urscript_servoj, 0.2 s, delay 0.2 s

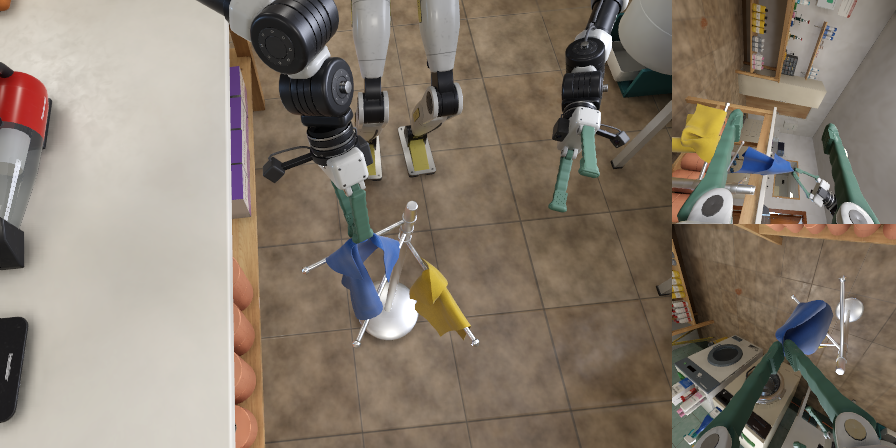R joints 140 36 -102 94 -63 -5 37, 733 -218 995, 46 18 -87, -81 -32 -49, 1. L joints 28 29 -28 111 12 -5 -66, 635 202 859, 93 -36 3, -2 5 100, 124. Torso joints 363. Camera 1048 -262 1744, -40 1 -91, 10 99 -3
servoj([2.4360, 0.6313, -1.7865, 1.6486, -1.1004, -0.0820, 0.6533]) # right
rq_move(253) # right
servoj([0.4970, 0.5128, -0.4875, 1.9412, 0.2037, -0.0885, -1.1444]) # left
rq_move(0) # left
set_torso([0.363])

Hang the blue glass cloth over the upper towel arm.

servoj([2.3378, 0.6035, -1.8359, 1.7009, -1.0536, -0.1591, 0.7092]) # right
rq_move(255) # right
servoj([0.4968, 0.5127, -0.4881, 1.9402, 0.2037, -0.0870, -1.1448]) # left
